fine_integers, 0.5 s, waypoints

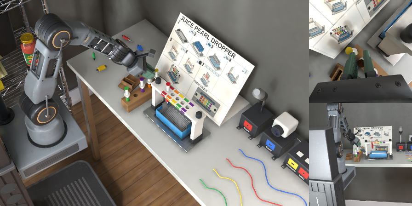R 537 -20 135, 59 -34 -73, -51 -86 0, 16. Base. Camera -122 -1059 1471, 34 52 -78, 84 -55 0
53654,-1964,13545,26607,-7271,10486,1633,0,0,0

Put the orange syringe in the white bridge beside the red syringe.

54220,-2800,24586,25750,-9005,10011,17,0,0,-2
